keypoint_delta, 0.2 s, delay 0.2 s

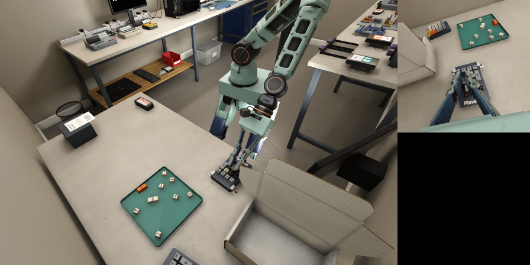R 91 568 424, -47 74 -49, -72 -1 69, 13. Base. Camera 642, -5 70 71, 100 7 0

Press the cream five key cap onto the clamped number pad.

R498516501497501504506501496 B500500500
